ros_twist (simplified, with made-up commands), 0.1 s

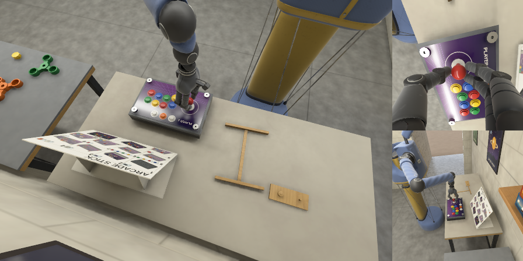R 595 -383 114, 0 0 -100, 99 -17 0, 28, tips 0 -25 177, 15 26 178, -15 25 178. Base. Camera 971 -183 765, -36 -17 -92, -40 92 -1

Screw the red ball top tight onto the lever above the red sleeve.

twist: {linear: {x: 0.006, y: -0.003, z: 0.001}, angular: {x: 0.01, y: 0.00, z: 1.67}}
gripper: {position: 0.035}
thumb: {thumb_x: 0.000, thumb_y: -0.009, thumb_z: 0.000}
index: {index_x: 0.000, index_y: 0.000, index_z: 0.000}
middle: {middle_x: 0.000, middle_y: 0.014, middle_z: 0.000}
cmd_vel: {linear: {x: 0.000, y: 0.000}, angular: {z: 0.00}}
